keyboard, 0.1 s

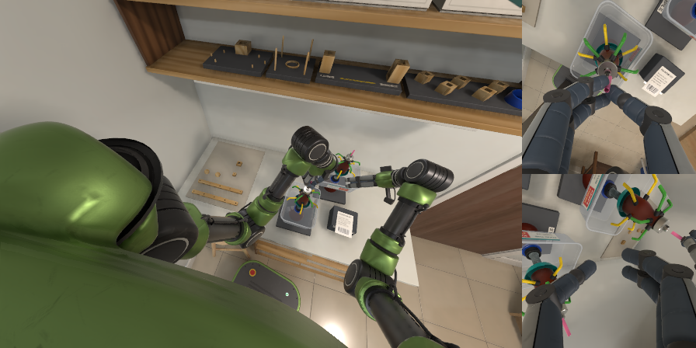R 359 592 349, -65 69 30, -75 -55 -36, 30, tips 0 -24 146, 12 23 147, -12 23 147. L 192 561 329, -2 100 2, 99 1 13, 0, tips 0 5 145, 12 -9 147, -12 -5 145. Base. Camera 920, 0 83 55, 100 0 0

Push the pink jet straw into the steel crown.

R> x1 L> f1 j1
